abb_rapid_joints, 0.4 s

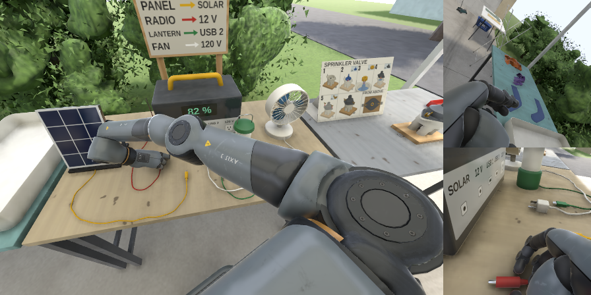R joints 89 2 -107 26 -94 97 -6, 632 -41 1, 41 -19 -89, -54 -84 -7, 11, tips 17 27 107, 26 65 109, 6 44 75, -13 40 67. L joints -40 38 96 125 -85 74 -104, 268 518 418, 90 -36 -25, -33 -93 15, 96, tips 17 13 122, 29 -106 123, 6 -107 125, -18 -107 121. Torso joints 584. Base. Head -32 46. Camera 118 -42 540, 59 -36 -72, -53 -85 0
T_ROB_R: MoveAbsJ [89.0,1.6,-107.1,26.1,-93.5,97.4,-6.5], vmax, fine, tool0;
T_ROB_R: g_MoveTo 10.6;
T_ROB_R: Set_thumb [17.5,27.3,107.4];
T_ROB_R: Set_index [25.6,65.2,108.9];
T_ROB_R: Set_middle [5.6,43.6,74.6];
T_ROB_R: Set_ring [-13.1,40.1,67.2];
T_ROB_L: MoveAbsJ [-39.8,37.9,95.6,124.5,-84.6,73.9,-103.6], vmax, fine, tool0;
T_ROB_L: g_MoveTo 96.0;
T_ROB_L: Set_thumb [16.8,12.6,122.0];
T_ROB_L: Set_index [29.1,-106.0,123.5];
T_ROB_L: Set_middle [5.6,-106.9,124.6];
T_ROB_L: Set_ring [-18.0,-107.0,121.0];
Set_torso [584.3];
Set_base [0.0,0.0,0.0];
Set_head [-31.8,46.3];

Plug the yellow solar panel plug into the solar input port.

T_ROB_R: MoveAbsJ [95.8,14.3,-104.6,51.1,-90.5,101.4,5.4], vmax, fine, tool0;
T_ROB_R: g_MoveTo 13.5;
T_ROB_R: Set_thumb [17.5,25.1,107.4];
T_ROB_R: Set_index [25.6,67.1,108.9];
T_ROB_R: Set_middle [5.6,43.6,74.7];
T_ROB_R: Set_ring [-13.2,40.6,67.0];
